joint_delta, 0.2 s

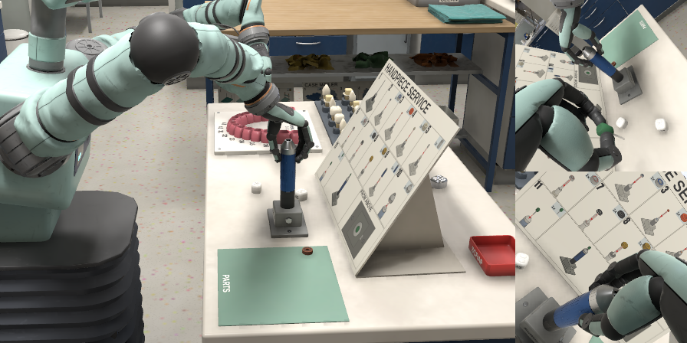R joints 132 59 -107 118 -120 67 -114, 496 -81 142, -1 1 -100, 99 13 -1, 23, tips 12 21 104, 20 57 105, 5 57 106. L joints 84 71 -46 113 131 -84 18, 455 129 185, 0 0 -100, -34 94 0, 4, tips 15 -27 90, 16 -48 92, 5 -38 54. Torso joints 210. Base. Camera 367 -1280 642, 6 91 -40, 100 -6 0

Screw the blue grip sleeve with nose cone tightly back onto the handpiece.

R551401468454502679700485t502512497i499493498m500492497 L504501501500503498502496t500497499i500504498m500500500 T498 B500500500
